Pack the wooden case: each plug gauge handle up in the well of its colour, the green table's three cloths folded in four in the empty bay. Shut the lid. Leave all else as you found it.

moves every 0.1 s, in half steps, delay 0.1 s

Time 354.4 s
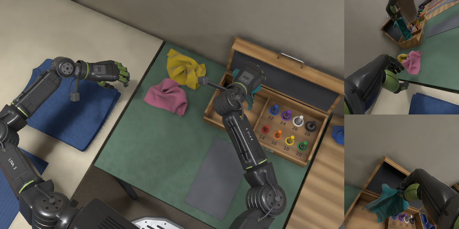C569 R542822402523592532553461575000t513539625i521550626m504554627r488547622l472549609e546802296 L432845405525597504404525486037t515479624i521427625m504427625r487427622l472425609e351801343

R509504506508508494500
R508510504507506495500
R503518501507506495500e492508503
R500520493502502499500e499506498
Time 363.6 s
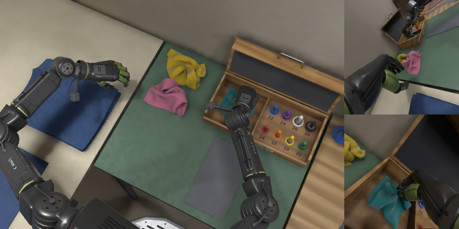C569 R541868399508598520536478591000t513539625i521550626m504554627r488547622l472549609e544818291 L432845405525597504404525486037t515479624i521427625m504427625r487427622l472425609e351801343

R499486498514490495500
R499488498514492495500
R500488500514492495500
R502488499514490495500
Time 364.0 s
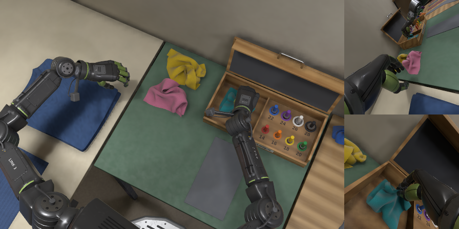C569 R541865400510595531529468590000t513539625i521550626m504554627r488547622l472549609e547819288 L432845405525597504404525486037t515479624i521427625m504427625r487427622l472425609e351801343

R502490499515490497500
R500492500513492498500
R502492499511494498500
R501492497509494499500
